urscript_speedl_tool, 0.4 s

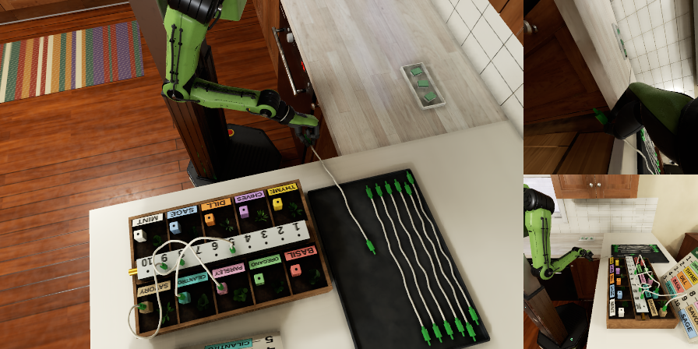R 144 1022 608, 25 84 -47, 94 -10 32, 0, tips 15 37 124, 16 55 126, 6 44 65, -10 42 58. Base. Camera 1934, -2 90 43, 100 2 0

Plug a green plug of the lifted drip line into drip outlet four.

speedl(in_tool([0.000, 0.000, 0.000, 0.00, 0.00, 0.00]), a=5)
rq_move(212)
set_thumb([-0.002, -0.023, 0.001])
set_index([-0.004, 0.024, -0.001])
set_middle([0.000, 0.005, 0.016])
set_ring([0.000, -0.001, 0.010])
set_base([0.000, 0.000, 0.000])
